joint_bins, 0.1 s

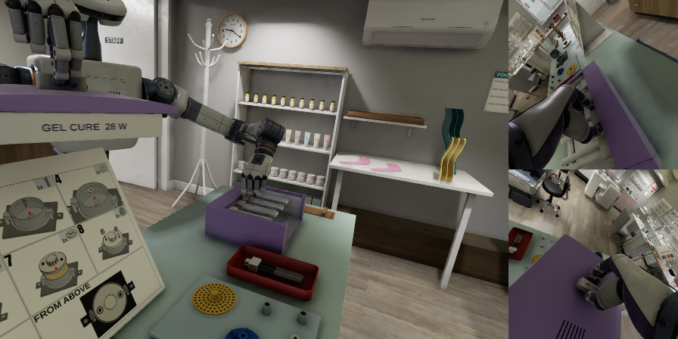R joints 101 38 -62 95 -109 102 -131, 584 -180 1191, 0 0 -100, 100 1 0, 12, tips 15 32 124, 23 58 125, 6 59 125, -10 43 56, -22 42 51. L joints 35 62 -31 102 92 -72 -41, 505 298 878, 1 0 -100, -42 91 0, 16, tips 14 -25 124, 15 -68 126, 7 -45 64, -10 -42 57, -22 -41 52. Torso joints 645. Base. Camera 1086 -281 1199, -68 69 -27, 69 72 9

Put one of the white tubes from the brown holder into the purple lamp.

128 128 128 128 128 128 128 1 128 128 128 128 128 128 128 128 128 128 128 128 128 128 128 128 128 128 128 128 128 128 46 127 133 129 127 123 129 128 127 127 128 127 126 128 127 127 128 128 128 128
